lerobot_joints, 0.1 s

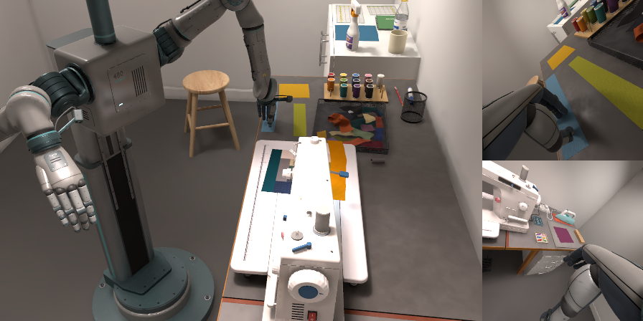R joints 149 101 61 120 -71 -108 68, 450 -418 1084, 0 0 -100, 97 -26 0, 93, tips 15 -10 122, 21 103 119, 4 105 123, -13 105 119, -28 101 98. L joints 136 25 -26 122 -69 -40 173, 286 493 785, 0 -2 -100, 52 -85 1, 25, tips 15 -27 121, 21 -67 123, 4 -68 123, -12 -68 119, -28 -70 108. Torso joints 787. Camera 1177 -759 1709, -52 62 -58, 78 62 -4
{"right_j1.pos": 148.6, "right_j2.pos": 101.0, "right_j3.pos": 60.8, "right_j4.pos": 120.4, "right_j5.pos": -70.7, "right_j6.pos": -108.5, "right_j7.pos": 67.8, "right_grip.pos": 100, "right_thumb_x.pos": 14.9, "right_thumb_y.pos": -9.7, "right_thumb_z.pos": 122.0, "right_index_x.pos": 21.3, "right_index_y.pos": 103.4, "right_index_z.pos": 119.1, "right_middle_x.pos": 4.0, "right_middle_y.pos": 105.1, "right_middle_z.pos": 122.9, "right_ring_x.pos": -12.5, "right_ring_y.pos": 105.4, "right_ring_z.pos": 119.5, "right_little_x.pos": -28.4, "right_little_y.pos": 101.5, "right_little_z.pos": 98.4, "left_j1.pos": 136.0, "left_j2.pos": 24.6, "left_j3.pos": -26.2, "left_j4.pos": 121.5, "left_j5.pos": -68.8, "left_j6.pos": -40.3, "left_j7.pos": 173.0, "left_grip.pos": 27, "left_thumb_x.pos": 15.2, "left_thumb_y.pos": -27.4, "left_thumb_z.pos": 121.4, "left_index_x.pos": 20.8, "left_index_y.pos": -67.3, "left_index_z.pos": 122.6, "left_middle_x.pos": 4.4, "left_middle_y.pos": -67.9, "left_middle_z.pos": 122.9, "left_ring_x.pos": -12.5, "left_ring_y.pos": -68.3, "left_ring_z.pos": 119.2, "left_little_x.pos": -27.9, "left_little_y.pos": -69.9, "left_little_z.pos": 107.7, "t1.pos": 786.5}

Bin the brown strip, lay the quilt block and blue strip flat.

{"right_j1.pos": 148.6, "right_j2.pos": 101.0, "right_j3.pos": 60.8, "right_j4.pos": 120.4, "right_j5.pos": -70.7, "right_j6.pos": -108.4, "right_j7.pos": 67.7, "right_grip.pos": 100, "right_thumb_x.pos": 14.8, "right_thumb_y.pos": -9.7, "right_thumb_z.pos": 122.0, "right_index_x.pos": 21.3, "right_index_y.pos": 103.4, "right_index_z.pos": 119.1, "right_middle_x.pos": 3.9, "right_middle_y.pos": 105.1, "right_middle_z.pos": 122.9, "right_ring_x.pos": -12.6, "right_ring_y.pos": 105.3, "right_ring_z.pos": 119.5, "right_little_x.pos": -28.4, "right_little_y.pos": 101.5, "right_little_z.pos": 98.4, "left_j1.pos": 134.4, "left_j2.pos": 24.3, "left_j3.pos": -26.3, "left_j4.pos": 121.2, "left_j5.pos": -69.8, "left_j6.pos": -38.9, "left_j7.pos": 173.6, "left_grip.pos": 27, "left_thumb_x.pos": 15.3, "left_thumb_y.pos": -27.1, "left_thumb_z.pos": 121.5, "left_index_x.pos": 20.9, "left_index_y.pos": -68.0, "left_index_z.pos": 122.6, "left_middle_x.pos": 4.4, "left_middle_y.pos": -68.0, "left_middle_z.pos": 122.9, "left_ring_x.pos": -12.5, "left_ring_y.pos": -68.2, "left_ring_z.pos": 119.2, "left_little_x.pos": -27.9, "left_little_y.pos": -69.7, "left_little_z.pos": 107.7, "t1.pos": 786.5}
